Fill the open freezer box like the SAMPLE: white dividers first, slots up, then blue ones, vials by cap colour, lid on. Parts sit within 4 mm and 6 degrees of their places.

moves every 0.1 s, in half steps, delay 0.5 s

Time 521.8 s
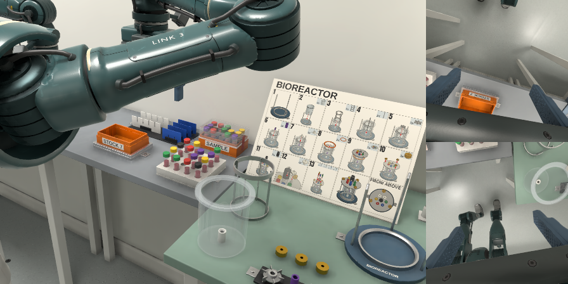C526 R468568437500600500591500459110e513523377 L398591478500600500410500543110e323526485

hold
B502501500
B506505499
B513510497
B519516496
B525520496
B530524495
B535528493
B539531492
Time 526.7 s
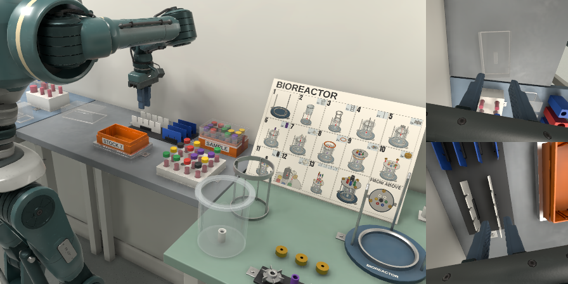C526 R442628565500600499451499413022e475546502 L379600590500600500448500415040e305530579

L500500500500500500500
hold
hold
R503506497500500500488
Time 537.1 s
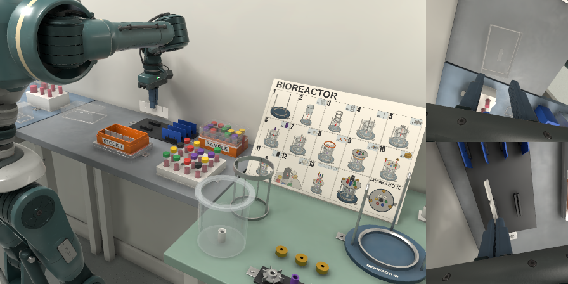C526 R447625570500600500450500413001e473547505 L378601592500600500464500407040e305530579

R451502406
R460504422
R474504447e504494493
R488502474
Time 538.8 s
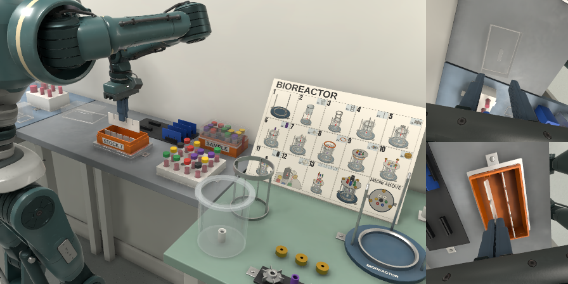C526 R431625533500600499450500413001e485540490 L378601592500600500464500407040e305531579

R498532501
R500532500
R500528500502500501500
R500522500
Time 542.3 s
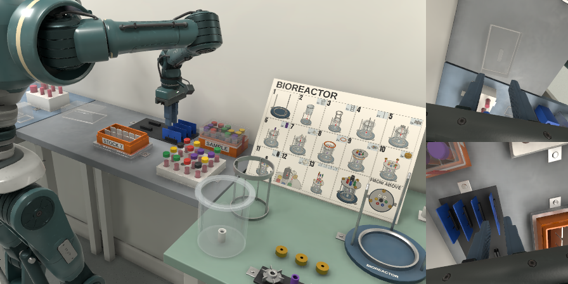C526 R468631542500600500450500413022e492543478 L378601592500600500464500407040e305531579

R501526502
R500514500502500501500
R499506498501500502491
R500502500500500500500
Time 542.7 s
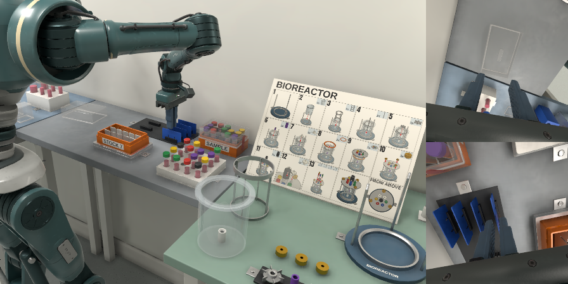C526 R468636543500600500450500413009e491546480 L378601592500600500464500407040e305531579

hold
R500500500
R500498500
R502486499
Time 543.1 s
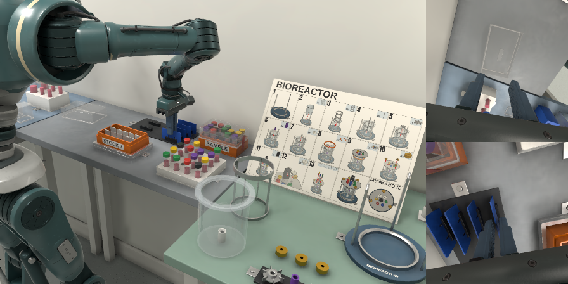C526 R469640543500600500450500413005e491548480 L378601592500600500464500407040e305531579

R500468500
R498444499500498500500
R493430498500492500500
R477442494500476500500e502466493
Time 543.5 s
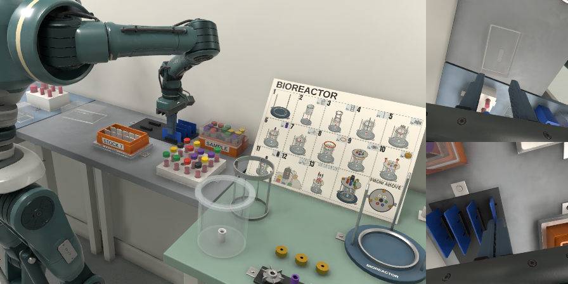C526 R468640543500600500450500413001e491548480 L378601592500600500464500407040e305531579

R458464492500458500500e496474507
R443486490500444500500
R434496488500438500500
R430500488500436500500
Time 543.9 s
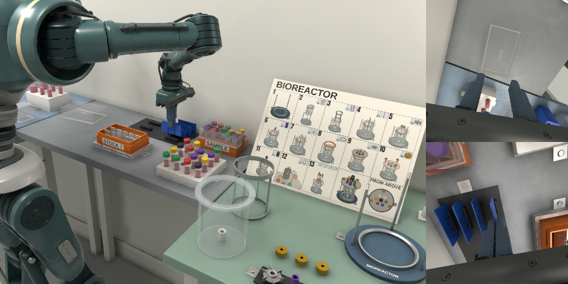C526 R468629543500600500452500412001e492543478 L378601592500600500464500407040e305531579

R430500488500436500500
R429500486500436500500
R429500486500436500500
R431500487500436500500e477494536
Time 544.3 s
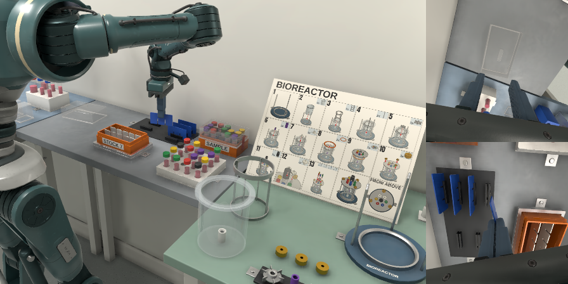C526 R456624541500600500489500401001e491539480 L378601592500600500464500407040e305530579

R430502488498436501500
R431502487498436501500
R436504488501440502500
R449504490501450502500
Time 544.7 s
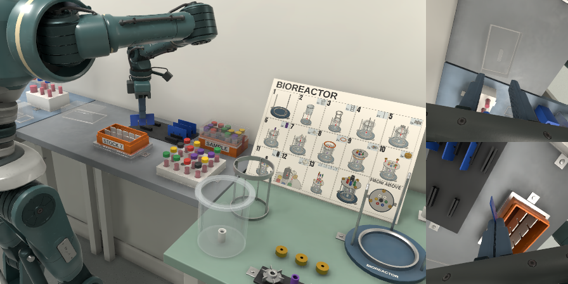C526 R441624538500600500537500407001e488539486 L378601592500600500464500407040e305530579

R465504494500462500500
R480502497500478500500
hold
hold
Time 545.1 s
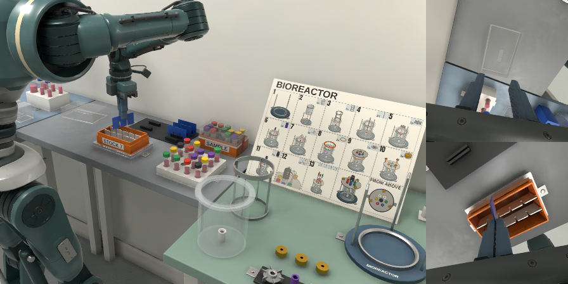C526 R426625535500600500576500435001e482539494 L378601592500600500464500407040e305530579

hold
hold
R499502502
R499508502
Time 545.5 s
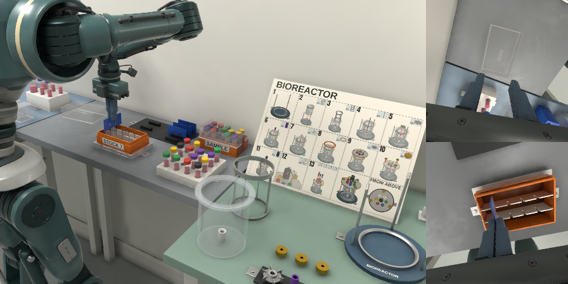C526 R421625534500600500587500450001e479540498 L378601592500600500464500407040e305530579

R500512500
R500518500
R500524500
R500528500
R500530500
R500530500
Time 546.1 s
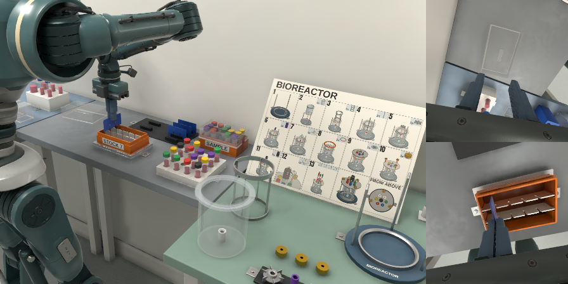C526 R421627535500600500586500450001e479541498 L378601592500600500464500407040e305530579

R500528500e492508509
R500522500e490504509
R501514502e497508503
hold
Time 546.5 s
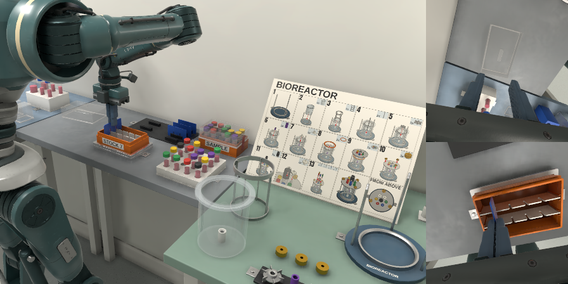C526 R421632535500600500586500450001e479544499 L378601592500600500464500407040e305530579

R500502500
hold
hold
R500502500499500498511
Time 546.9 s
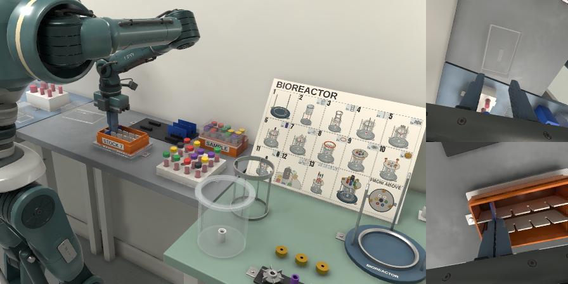C526 R421637535500600499586500450001e477546500 L378601592500600500464500407040e305530579

hold
R500502500502500499500
R500500500
R500496500
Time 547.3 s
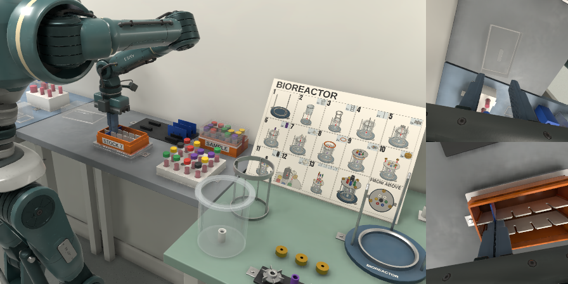C526 R421638535500600500586500450001e478546500 L378601592500600500464500407040e305530579

R500488500
R504478501500506500500
R516468504500516500500
R534470509500532500510
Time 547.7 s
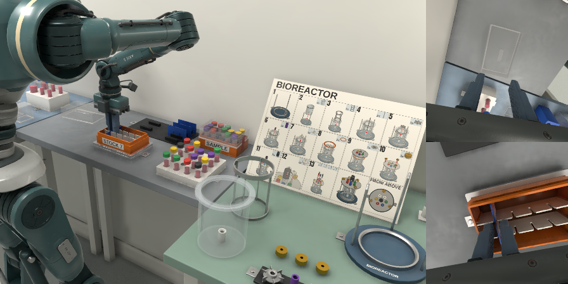C526 R421638535501600500586500450012e477547500 L378601592500600500464500407040e305530579

R555480515498550501500
R569490521500560500500
R575498521500564500500
R575500521500564500500
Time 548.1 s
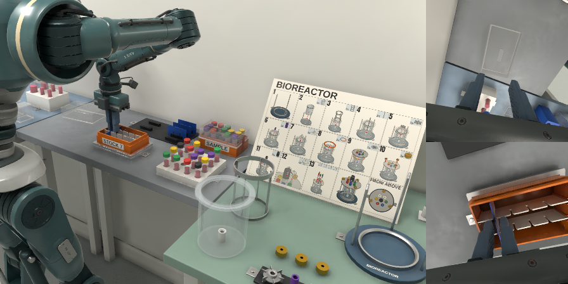C526 R423633535500600500582500442012e479544499 L378601592500600500464500407040e305530579

R575500521500564500500
R575500521500564500500e514498477
R575500521500564500500
R576500523500564500500
